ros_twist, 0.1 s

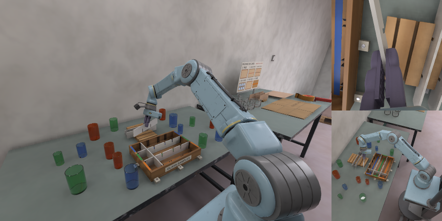R 680 -32 102, -15 43 -89, 94 35 1, 3. Base. Camera -4 315 476, 76 -54 -35, -58 -82 1

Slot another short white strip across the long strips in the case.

twist: {linear: {x: -0.104, y: 0.016, z: 0.018}, angular: {x: 0.00, y: -0.02, z: 0.73}}
gripper: {position: 0.000}
cmd_vel: {linear: {x: 0.000, y: 0.000}, angular: {z: 0.00}}
